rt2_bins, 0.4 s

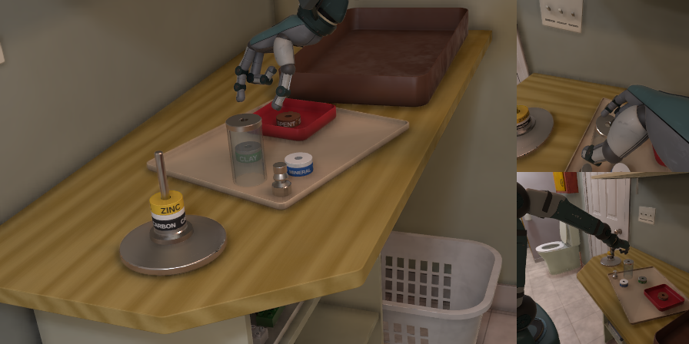R 610 41 163, 26 41 -88, 85 -53 0, 39, tips 15 10 124, 15 84 125, 7 43 74. Base. Camera 374 1159 565, 20 -89 -42, -98 -17 -10

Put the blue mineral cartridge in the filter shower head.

0 103 87 89 127 128 108 150 128 128 128 128 128 128 128 128 128 128 128 128
